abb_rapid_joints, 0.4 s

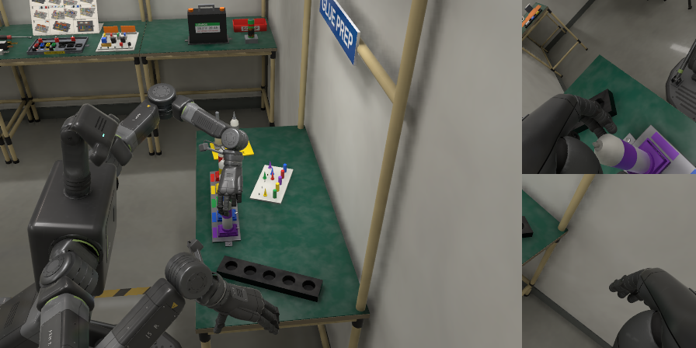R joints 128 81 -88 115 89 -83 29, 450 -368 1022, 0 0 -100, 100 9 0, 96, tips 15 -12 123, 21 106 124, 4 106 125, -13 107 122, -28 104 102. L joints 123 57 -118 104 136 -65 -73, 432 205 870, 0 0 -100, 24 97 0, 45, tips 15 -17 124, 24 -77 125, 6 -77 125, -10 -40 66, -21 -39 59. Torso joints 179. Base. Camera 418 -1005 1898, 8 80 -60, 99 -11 0
T_ROB_R: MoveAbsJ [128.0,81.0,-87.7,114.8,88.7,-83.1,29.4], vmax, fine, tool0;
T_ROB_R: g_MoveTo 96.0;
T_ROB_R: Set_thumb [15.0,-12.0,123.1];
T_ROB_R: Set_index [21.1,105.6,124.2];
T_ROB_R: Set_middle [3.9,106.3,125.3];
T_ROB_R: Set_ring [-12.5,106.7,121.6];
T_ROB_R: Set_little [-28.1,104.4,102.2];
T_ROB_L: MoveAbsJ [123.1,57.4,-117.9,103.9,135.9,-64.8,-72.7], vmax, fine, tool0;
T_ROB_L: g_MoveTo 45.0;
T_ROB_L: Set_thumb [14.9,-16.5,124.3];
T_ROB_L: Set_index [23.9,-76.5,125.2];
T_ROB_L: Set_middle [6.1,-76.5,125.5];
T_ROB_L: Set_ring [-9.7,-39.9,65.7];
T_ROB_L: Set_little [-21.4,-39.3,59.1];
Set_torso [179.1];
Set_base [0.0,0.0,0.0];

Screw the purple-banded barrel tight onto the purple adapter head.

T_ROB_R: MoveAbsJ [128.1,80.9,-87.6,114.7,88.8,-83.3,29.4], vmax, fine, tool0;
T_ROB_L: MoveAbsJ [138.8,65.2,-132.9,121.8,109.8,-40.2,-16.8], vmax, fine, tool0;
T_ROB_L: g_MoveTo 45.2;
T_ROB_L: Set_thumb [15.0,-15.8,124.3];
T_ROB_L: Set_index [23.9,-76.6,125.1];
T_ROB_L: Set_middle [6.1,-76.6,125.5];
T_ROB_L: Set_ring [-9.8,-39.8,65.7];
T_ROB_L: Set_little [-21.2,-39.4,59.1];
Set_torso [178.0];
Set_base [0.0,0.1,0.0];
